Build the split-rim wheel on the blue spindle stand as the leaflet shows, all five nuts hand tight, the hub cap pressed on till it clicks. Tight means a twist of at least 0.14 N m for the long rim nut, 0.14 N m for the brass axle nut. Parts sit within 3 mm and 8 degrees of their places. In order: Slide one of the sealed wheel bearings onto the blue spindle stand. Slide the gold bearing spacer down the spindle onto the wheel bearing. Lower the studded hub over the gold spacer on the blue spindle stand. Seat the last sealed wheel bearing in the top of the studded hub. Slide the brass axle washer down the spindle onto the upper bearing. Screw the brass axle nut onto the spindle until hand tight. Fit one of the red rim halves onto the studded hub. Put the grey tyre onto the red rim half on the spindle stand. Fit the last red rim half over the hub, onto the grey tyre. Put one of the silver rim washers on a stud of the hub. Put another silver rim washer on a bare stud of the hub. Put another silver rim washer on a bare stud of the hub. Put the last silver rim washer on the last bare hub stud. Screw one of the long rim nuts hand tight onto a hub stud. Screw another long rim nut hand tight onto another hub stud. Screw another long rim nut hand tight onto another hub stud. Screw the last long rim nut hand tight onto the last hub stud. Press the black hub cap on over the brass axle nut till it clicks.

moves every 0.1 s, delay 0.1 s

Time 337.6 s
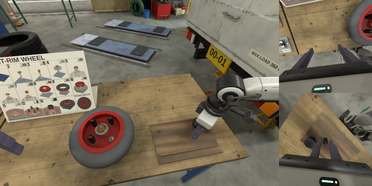C546 R565627308500600500428500431021e628533277 L404594278500600500599500517104e367534213

hold
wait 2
R500489500
R500477500500499500500
R496467500500494500500
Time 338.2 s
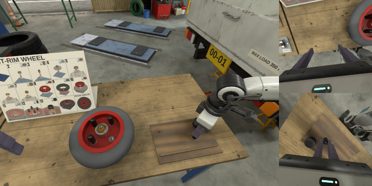C546 R565625308500600500428500431018e628533276 L404594278500600500599500517104e367534213

R491464500500488500500
R482470499500476500500
R474480497499465500500e484485519
R470488497499460499500
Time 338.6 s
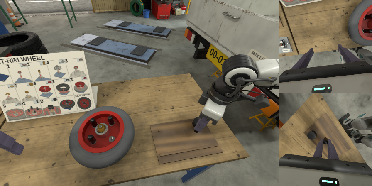C546 R561611308500600500444500417018e627529276 L404594278500600500599500517104e367534213

R468491498500460500500
R467492497500460501500
R467492497499459501500e474491522
R467493497499459500500e474489521
